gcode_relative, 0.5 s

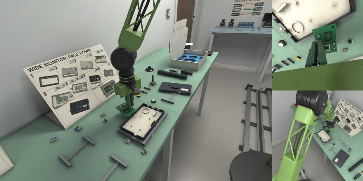R 839 -84 843, 0 0 -100, 73 68 0, 5. Base. Camera 762 425 1246, 7 -85 -52, -100 -4 -8

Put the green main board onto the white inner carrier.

G91 G1 X-36.7 Y51.3 Z0.5 A0.2 B0.0 C-40.9 S0.0
